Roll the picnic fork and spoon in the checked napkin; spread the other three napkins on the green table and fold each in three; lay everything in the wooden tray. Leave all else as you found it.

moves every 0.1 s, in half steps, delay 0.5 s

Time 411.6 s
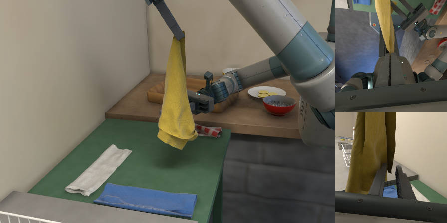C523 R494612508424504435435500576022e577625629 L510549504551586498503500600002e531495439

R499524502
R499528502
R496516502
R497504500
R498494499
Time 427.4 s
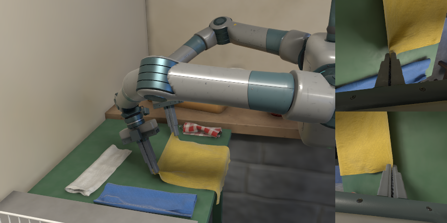C523 R501665572518591463421536550002e559567628 L482665505532591474591463481002e495565455

R451506518 L451508508
L473502502
L491500496498500503500
R499496502
hold
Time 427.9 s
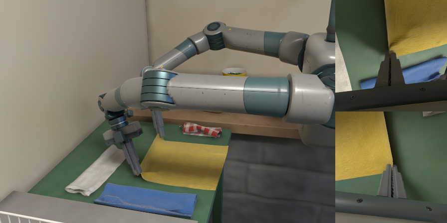C523 R486668576515592465424534556002e552573620 L466668509531591474592464483002e497577466

hold
R498498499502500501516 L498496493499500502516
R497498498 L495496494
R495498496 L494494495
R491496498 L492496497
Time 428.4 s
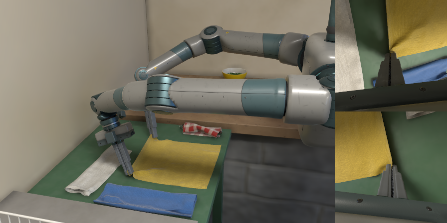C523 R481669578514593465425532558002e550574618 L462669511530592474592465483002e498579470

R486494505502500504500 L487494498506498502500
R480488513502500507500 L480490497514496505500
R476484519504500511500 L469482494518494509500
R473472522505498516500 L464472491520496513500
R484448515504494518500 L478448493520498513500
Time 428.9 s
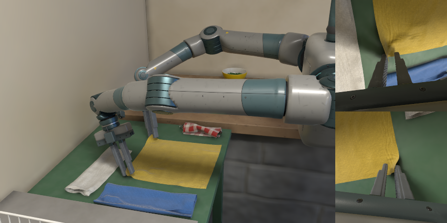C523 R480669578513593466425532558018e550574618 L460669510529592473593466484018e499580471

R501422506502488517500e522450521 L496424492520500513500
R514404498501486516500e529434524 L513402492519502512500
R519402494502484514500 L519400492517502510500
R516428495500488510500 L515428494512502507500
R508460496 L508462496
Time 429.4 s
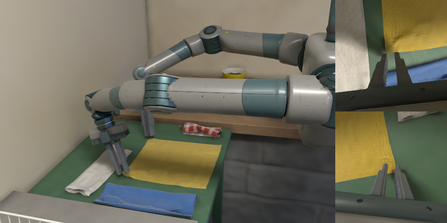C523 R475666581507594468423525558018e551571619 L455666510525595483595472483018e496575462

hold
hold
hold
hold
hold
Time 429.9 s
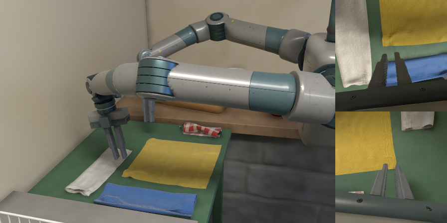C523 R478649581500595469416516551018e557559624 L456649509517598494596482479018e495560446

hold
R503498500 L504496498
R503498500
hold
hold
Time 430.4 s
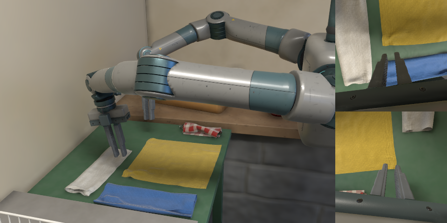C523 R477649581500595469415517550018e557559624 L456649509517598495596482479018e495560446

R504506498507494500522 L503508502502502504522
R502518497514488501500 L505518506502502507500
R504526495519484502500 L504526511503504510500
R502528494522482501500 L504528511503504510500
R504528495522482501500 L504530511504506511500e498506509
R504528495522480501500 L504530511504506511500e498510506
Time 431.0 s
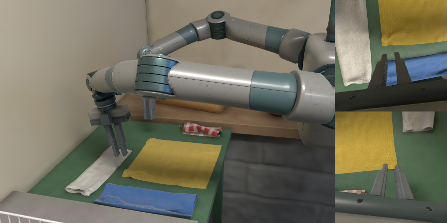C523 R478648581500595469415517550018e557559624 L456648509517598495596482479018e495559446

R504526495522480501500 L504528511504506511500e498510506
R504526498522482501500 L506528512504504508500e499514504
R502526497522482501500 L504528511504504508500
R502526497520482503500 L506526512504504508500
R502518497 L504518508502504507500
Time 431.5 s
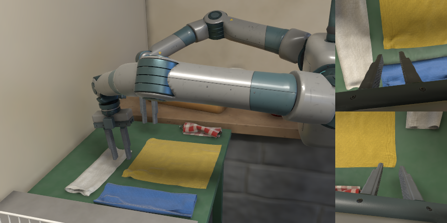C523 R478654581503598482410510542040e552558618 L457654511511599496596489476040e495560446

R504508498509494502500
R503500500
hold
hold
hold
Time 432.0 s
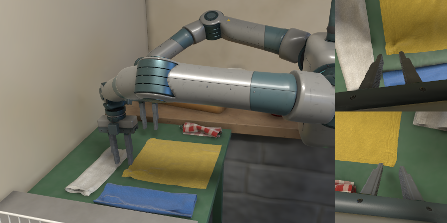C523 R478660580503600498405503530040e548557613 L457660514504600499596496472040e495561446

hold
L500498500
R501500498
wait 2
L501498498
hold
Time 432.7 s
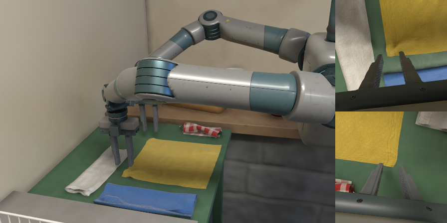C523 R478661580502600500404502529040e548557612 L457661514503600499596497471040e495561446

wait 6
R502524501 L501526498
R500550500e490550497 L501552498
R500562500e492564501 L501564498
R500552500e493560502 L500552500
R503530500e494536498 L500528500
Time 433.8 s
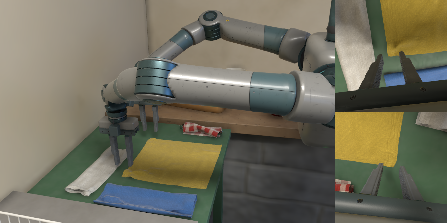C523 R478661580502600500404502529040e547557612 L457661514503600499596497471040e495562446

Re495518496 L504512498
hold
hold
R501498498
hold
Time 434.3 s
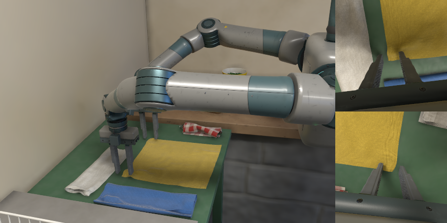C523 R478671581503600500404503529040e546566612 L456671514503600499596496471040e494568448

hold
hold
L504496501
hold
hold
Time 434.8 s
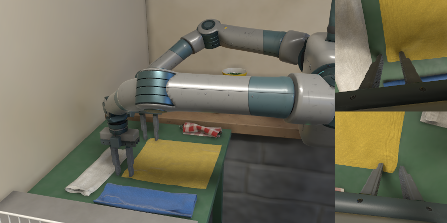C523 R478672580502600500404502529040e546566612 L457672514503600499596497471040e494568448

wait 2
L501500498
R503500500 L501502498
R503502500 L501504498
R503504500 L503506500
R503504500 L504506498
R501504498
R501506498 L504506498500500500500
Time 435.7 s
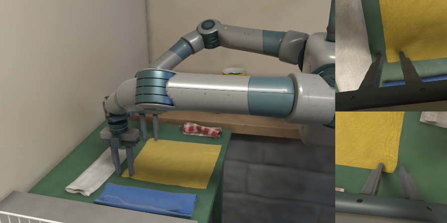C523 R478672580502600500404502529040e546566612 L457672514503600499596497471040e494568448

L503504500
hold
hold
R501506498500500500460 L503504500500500500460
R501504498
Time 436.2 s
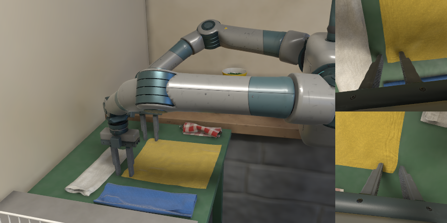C523 R478672581502600500404502529040e546567612 L457672514503600499596497472040e494569448

hold
hold
R503504500
hold
R503502500
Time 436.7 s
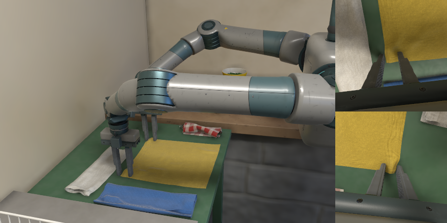C523 R478672580502600500404502529002e546567612 L457672514502600499596498472003e494569448

L501504498
hold
R503504500
L502502497
L502502497500500500500
L501504498
R503502500
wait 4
R508488499501498506500 L508490496502500507500
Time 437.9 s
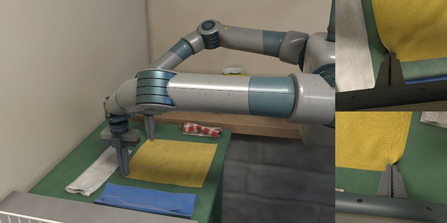C523 R478672580502600500404502529002e546567612 L457672514503600499596497472002e494569448

R514470498503498512500 L514474495503500512500
R520454497505498516500 L518460493505500516500
R522446494504500518500 L522452494507500518500
R525452494504500518500e530468530 L526456492507500518500
R526460492504500518500e532482534 L527462490507500518500
R529468492504500518500e530486533 L528468489506500519500e507466468
R529468492506500519500e530480527 L530470490506500519500e503480462
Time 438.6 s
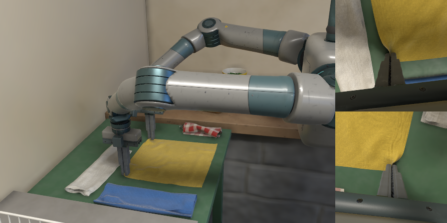C523 R478670580498600501404498528002e548565614 L458671514498600500596501471002e494566446

R534472491506500519500e526476522 L534472488506500519500e504484465
R538476489507500518500e526480522 L537476488507500518500
R540480487507500518500e525494524 L538478489507500518500
R541484489504500518500e527512530 L541482489507500518500
R541486489506500519500e524514528 L541488489504500518500e503496480
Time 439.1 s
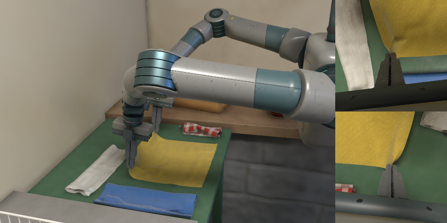C523 R484661579483599505405483528002e556555622 L463662512483598505594517472002e496554437

R542492491506500519500 L541490486506500519500e498516473
R542494487506500519500 L542496487506500519500e495526476
R542496487507500518500 L541496486506500519500e496522482
R541500486507500518500 L541502486506500519500e498514493
R541506489506500519500 L541506486506500519500
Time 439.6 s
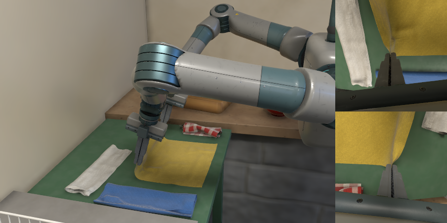C523 R491657577472595508408470527002e561553627 L470658510472595509591530473002e497550432

R540510490506500519500 L540510487506500519500
R540512490506500519500 L538510489506500519500
R536514489506500519500 L536514489506500519500
R534520488506500519500 L534518488506500519500
R533522490506500519500e498564509 L533524490506500519500
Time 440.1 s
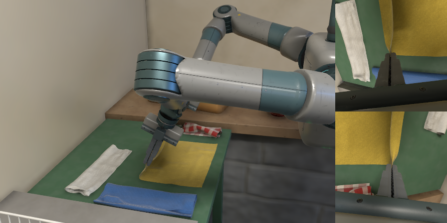C523 R500656575457590513414455525002e565556632 L479657507457589513586545474002e497553427

R530524490506500519500e502580511 L530524490506500519500
R526528492506500519500 L527530490506500519500
R522532494506500519500 L523532492506500519500
R521536496506500519500 L520536493506500519500
R519534494506500519500 L518536493506500519500e495562526
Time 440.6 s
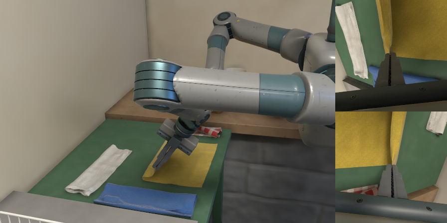C523 R508660573445582516421443523002e566565634 L487661505445582516579557476002e495560429

R514526495505500514500 L514526495505500514500
R508512496
hold
hold
hold
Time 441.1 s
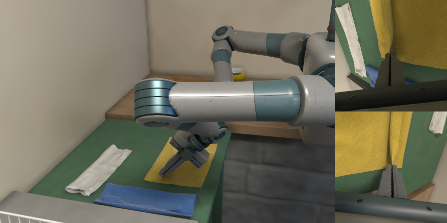C523 R512666572436574519429433521002e566577635 L491667504436574519571567478002e494570432

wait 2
R501500498500500500512 L501496498500500500512
R502500497 L501492498
R504498495 L505494496
R506494495 L505494496
R508492496 L508492496500500497500
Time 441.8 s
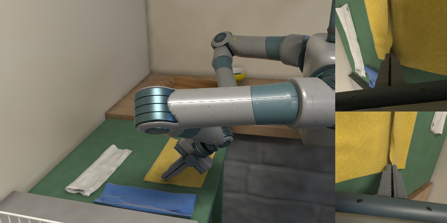C523 R513669571433571520432430520002e565584634 L492670504432571520568571480002e493576435

R512492497500500497500 L512492494498500496500
R522492494496500492500e502480501 L520492493499500492500
R530492490495500486500e500472503 L530494490495500486500
R540492487492500477500 L540492487492500477500
R542492487493500470500 L542492487490500470500
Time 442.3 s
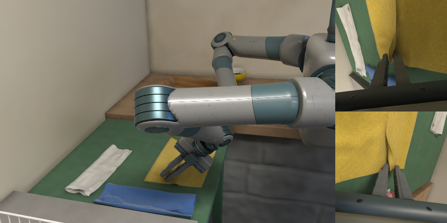C523 R514669571433571520432430520014e565584634 L492668503433571520568570479014e493575434

R533492490494500475500 L533492490494500475500
hold
hold
hold
hold
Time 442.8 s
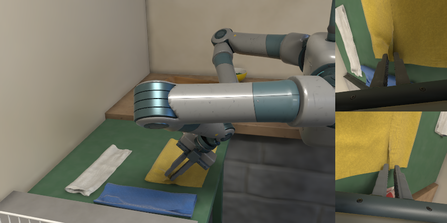C523 R520667569441579517424439522014e565578634 L498667501442579517576561477014e494570433

hold
R511488496497500490526 L512488494497500490526
R520478493494500481500 L522478491493500482500
R530468490492500474500 L531468488492498474500e507442480
R537468488492500471500 L537468488492500471500e510440483
R544472485490500467500 L541470486490500467500
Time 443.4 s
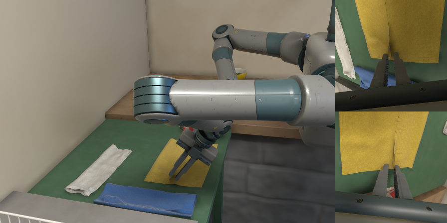C523 R522667569446583516420444523014e566576635 L500667501447583516580556476014e494568431

R548476483489500464500 L546476485489500464500
R552482484489500462500 L550482483489500462500
R553488483489500462500e507464500 L556488482489500462500
R554496481489500464500e502476497 L553496483489500464500
R552504481491500468500e498488499 L552504484491500468500
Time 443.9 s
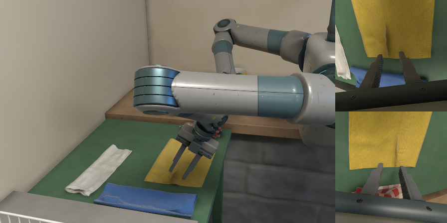C523 R527662567459590512413457525040e568567636 L505662499459590512587543474040e495558428

R550512483492500474500e497502498 L549512485493500472500
R545514484492500477500 L545516487494500475500
R533512490495500484500 L532514491495500484500
hold
L507500498
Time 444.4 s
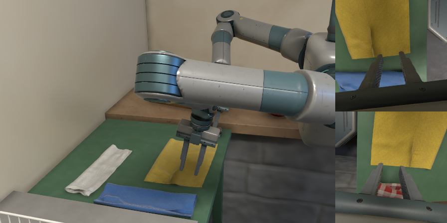C523 R536660564482598505406481527040e569560636 L515660496482598505594519472040e497553425

hold
hold
hold
hold
hold
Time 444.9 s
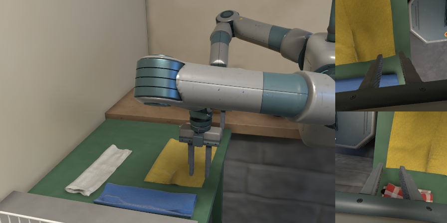C523 R544662562497600501404497528040e569561636 L522662494498600501596503471040e496555424

L501500498
hold
hold
L501500498
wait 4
R501524498 L502522501
R503546500 L502544504e493532520
R504556498 L502554504
R501546498 L500546503
R501528498 L503528500
L504512498
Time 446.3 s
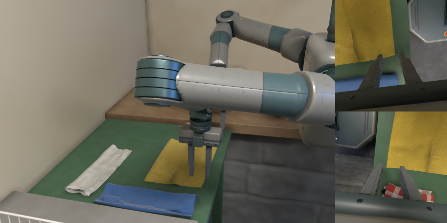C523 R544662562497600501404497528040e569562636 L522662494498600501596503471040e496556424

hold
hold
hold
hold
hold
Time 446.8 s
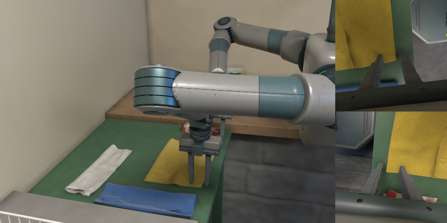C523 R544671562498600501404498528040e567568635 L522671495498600501596502471040e495561427

hold
L501500498
R503500500 L501502498
R503502500 L501504498
L503506500
hold
R501500498 L503506500
hold
R501502498 L503504500
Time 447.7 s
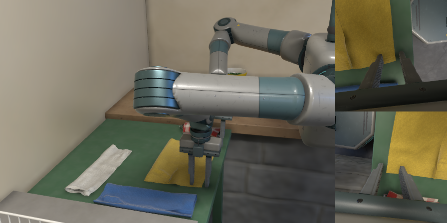C523 R544672562497600501404497528040e567569635 L522672495498600501596503471040e495562427

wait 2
R501502498500500500460 L503504500500500500460
hold
R501500498
hold
L501502498
R503502500
L501504498
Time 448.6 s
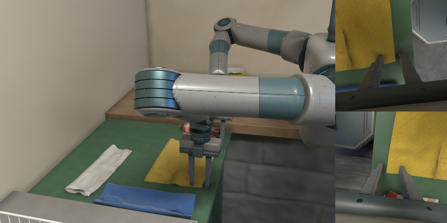C523 R544672562497600501404497528012e567569635 L522672495498600501596502471024e495562427

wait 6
L501502498
hold
L501504498
hold
hold
R497486500499502494500 L496488499499498494500
R492472501497502488500 L492472501497498488500
R484458501495502484500 L486458502495498484500
R484454501496500482500 L486450502495500484500
R480456503496500482500 L482454504495500484500
R476460505496500482500 L480460507496500482500
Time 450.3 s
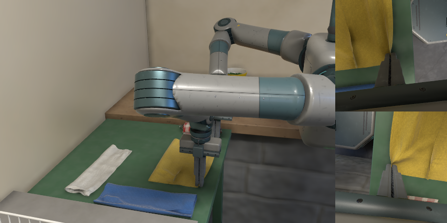C523 R544672562498600501404497528002e567569635 L522672495498600501596502471002e495562427

R472466507493500482500 L474466508494500481500
R470470507493500482500 L472470507494500481500
R468474509493500482500e487492488 L471474508495500484500
R467476510496500482500 L468478509495500484500
R466478509495500484500 L466480509495500484500
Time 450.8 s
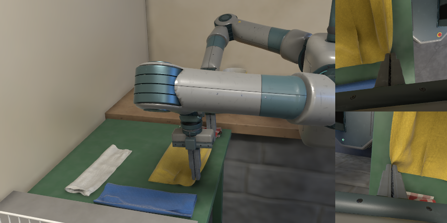C523 R541664562509600498405509529002e567563635 L519664495509600497596491472002e496557424

R463482509495500484500 L463482509495500484500
R463488509495500484500 L463486509495500484500e495516524
R462492511496500482500 L462490511495500484500e494518531
R463494512496500482500 L462494511495500484500e493522535
R462496511495500484500 L462496511495500484500
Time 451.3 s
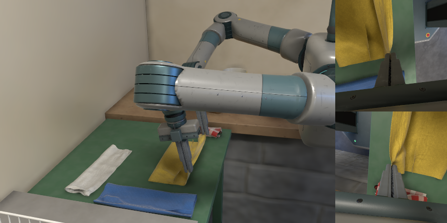C523 R534659564522597493407523528002e565561632 L512658497522597494593477473002e496558424

R462500511495500484500 L463500509495500484500
R462504511495500484500 L463504509496500482500
R463508512496500482500 L464508511496500482500
R462510511496500482500 L463512509494500481500
R458522513494500478500 L456522512491500478500
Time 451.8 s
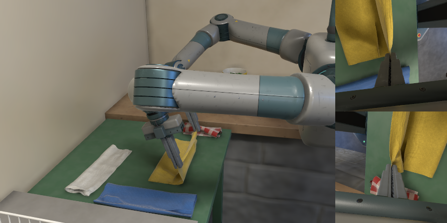C523 R526657567534594490410535527002e561564629 L505656499533594490590465474002e495561428

R452532514492500474500 L452532514490500473500
R460540513492500474500 L460538513492500474500
R470540510492500477500 L471540508494500478500
R481538506494500481500 L480538503493502482500
R488532503496498485500 L487534500495502484500
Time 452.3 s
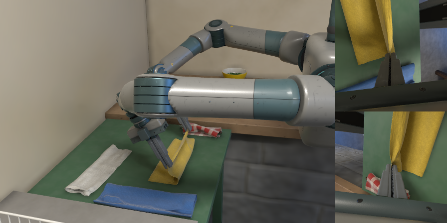C523 R517658569547587486417549525002e552571621 L496658502547587487584451475002e494570438

R493522502498498489500 L493522500
L497512500
R500502500
hold
hold
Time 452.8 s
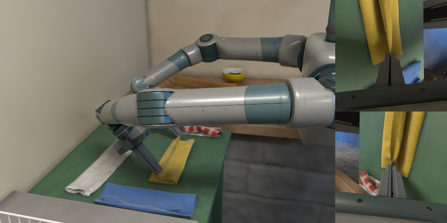C523 R509665572561577481426563522002e545582611 L488665504561578483575437478002e494582450

hold
hold
R503498500500500500512 L501498498500500500512
R500498500 L500498500
R500494500 L500494500
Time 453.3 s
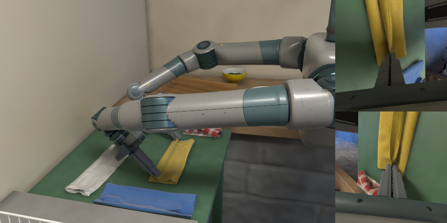C523 R508668572564574481429567521002e542586605 L487668505564574481571433479002e495587456

R497492500 L497492500
R496490502500500503500 L494490501
R492490501502500504500 L492492501502500504500
R485492504503500510500 L485494504503500510500
R478496506505500514500 L478496506504500515500
R474498508506500519500 L475496506504500518500
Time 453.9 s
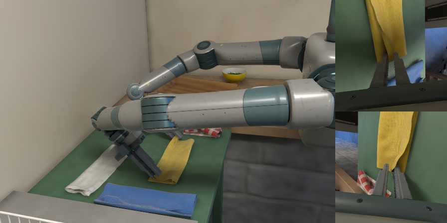C523 R508668572564574481429567521014e542586605 L486668505564574481571433479014e496587456

R474498508507500520500 L475496506506500519500
R477496508506500522500 L475496506506498522500
R478496506506500522500e506476512 L478496506508498523500
R485496504e504484505 L486498505
Re498490499
